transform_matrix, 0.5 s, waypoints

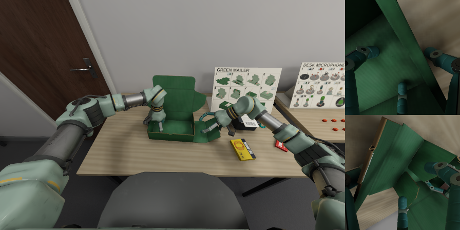R 522 -181 855, 5 67 -74, 6 74 67, 85, tips 0 -53 146, 42 24 146, -43 25 147. L 553 100 820, 1 9 -100, 8 99 9, 84, tips 0 49 147, 44 -25 146, -44 -26 147. Base. Head 1 45. Camera 105 -1 1375, 70 1 -71, 1 -100 0
right matrix: -0.997 0.061 0.053 0.522 0.081 0.739 0.668 -0.181 0.002 0.671 -0.742 0.855; gripper: 0.085; thumb: 0.000 -0.053 0.146; index: 0.042 0.024 0.146; middle: -0.043 0.025 0.147
left matrix: -0.997 0.079 0.010 0.553 0.079 0.993 0.092 0.100 -0.003 0.092 -0.996 0.820; gripper: 0.084; thumb: 0.000 0.049 0.147; index: 0.044 -0.025 0.146; middle: -0.044 -0.026 0.147
base: 0.000 0.000 0.000
head: 0.011 0.790

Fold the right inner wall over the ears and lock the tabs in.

right matrix: -0.997 0.058 0.059 0.527 0.082 0.676 0.732 -0.128 0.002 0.735 -0.678 0.929; gripper: 0.090; thumb: 0.000 -0.052 0.146; index: 0.046 0.026 0.146; middle: -0.045 0.026 0.147
left matrix: -0.997 0.078 0.005 0.552 0.079 0.992 0.097 0.100 0.002 0.097 -0.995 0.812; gripper: 0.091; index: 0.046 -0.031 0.148; middle: -0.047 -0.029 0.147
head: 0.010 0.790
